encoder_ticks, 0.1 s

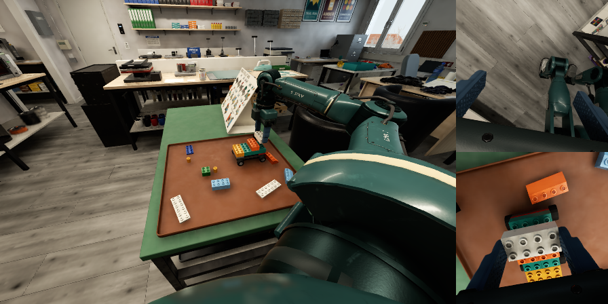R joints 87 86 -78 91 -90 99 -56, 388 -533 971, -1 0 -100, -87 49 0, 62. L joints 135 89 -110 137 108 -106 50, 271 331 1023, 1 0 -100, 1 -100 0, 110. Torso joints 355. Base. Head -44 37. Camera 92 -60 1297, 57 -55 -60, -69 -72 0
3043,3023,1157,3078,1022,3180,1414,62,3582,3065,795,3602,3282,844,2620,110,355,0,0,2048,1549,2471

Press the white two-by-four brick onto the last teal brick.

3042,3022,1156,3077,1021,3179,1415,52,3582,3065,795,3602,3282,844,2620,110,355,0,0,2048,1549,2471
